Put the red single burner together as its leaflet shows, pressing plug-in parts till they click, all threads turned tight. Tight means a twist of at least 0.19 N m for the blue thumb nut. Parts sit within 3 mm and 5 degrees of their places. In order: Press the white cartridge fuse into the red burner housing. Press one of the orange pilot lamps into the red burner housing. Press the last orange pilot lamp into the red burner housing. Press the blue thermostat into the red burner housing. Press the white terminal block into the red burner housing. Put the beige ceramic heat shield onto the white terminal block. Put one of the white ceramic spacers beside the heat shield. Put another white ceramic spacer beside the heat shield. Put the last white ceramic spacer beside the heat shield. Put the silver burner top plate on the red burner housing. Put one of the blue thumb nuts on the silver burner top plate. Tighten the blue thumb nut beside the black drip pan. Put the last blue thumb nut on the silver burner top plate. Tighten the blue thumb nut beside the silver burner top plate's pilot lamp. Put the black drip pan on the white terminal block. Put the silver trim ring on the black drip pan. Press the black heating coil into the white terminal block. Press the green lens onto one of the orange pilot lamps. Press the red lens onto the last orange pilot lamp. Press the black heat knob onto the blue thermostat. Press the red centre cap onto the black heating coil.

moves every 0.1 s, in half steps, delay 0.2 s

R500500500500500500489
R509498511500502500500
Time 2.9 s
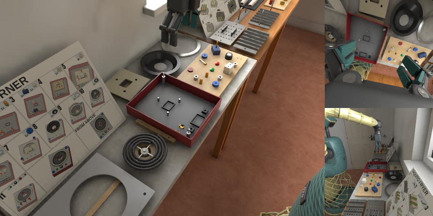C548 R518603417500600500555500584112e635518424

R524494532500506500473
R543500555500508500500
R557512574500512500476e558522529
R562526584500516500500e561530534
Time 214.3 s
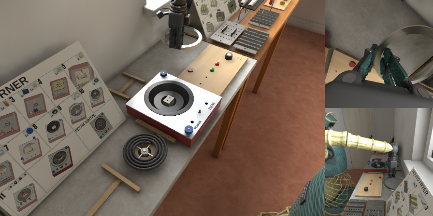C548 R519646474500600500532500595019e634559454

R481488391e481470482
R483496389e477472480
R481496391500500500500e473472478
R481496391e470474478
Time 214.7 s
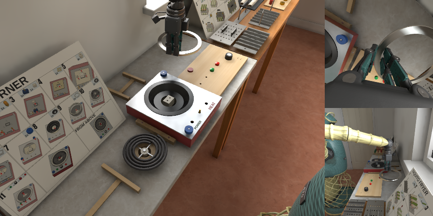C548 R515642451500600500532500595019e632551450

R482496388e465474477
R482498388e462474474
R483498389e458474472
R481498391e456474469
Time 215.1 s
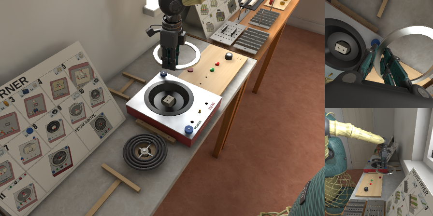C548 R511641428500600500532500595019e626545445

R481496391e453472465
R483496389e452474464
R483498392500500500500e450474461
R482500398e450478461
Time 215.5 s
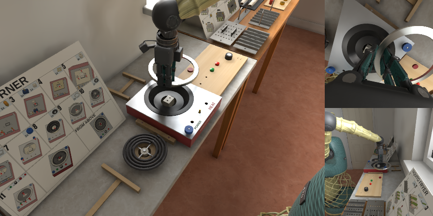C548 R508641404500600500532500595019e616539438

R484504404e451482462
R488508429e461490472
R493510455
R497510480
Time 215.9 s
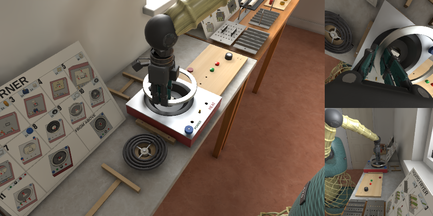C548 R504641383500600501532499595019e605534429

R498510491
hold
hold
hold
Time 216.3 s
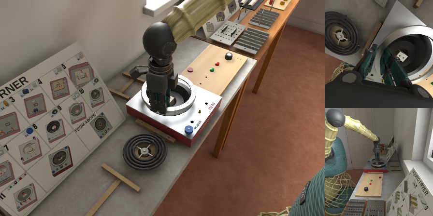C548 R504643379500600500532500595019e601533427

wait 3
R502514499
R504526499
R504526499
R502516499
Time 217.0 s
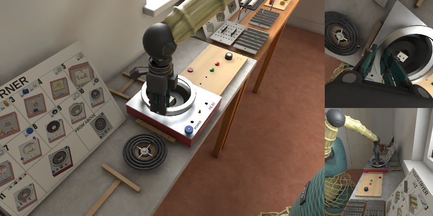C548 R504644379500600500532500595019e601533427

R500508500
R500506500
hold
hold
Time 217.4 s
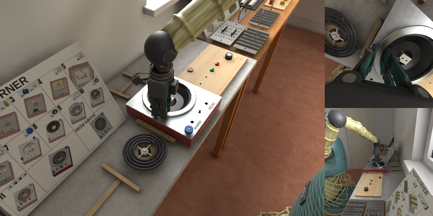C548 R504649379500600500532500595019e599534427

R500500500
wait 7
R500500500500500500511
hold
hold
hold
